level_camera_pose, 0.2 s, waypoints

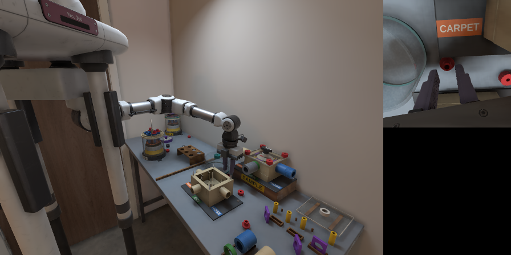R 164 436 711, 0 100 0, 68 0 -73, 26. Base. Camera 491, -1 31 95, 100 2 0
R541609428500600500568500427026 B500500500

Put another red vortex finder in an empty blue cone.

R541611428
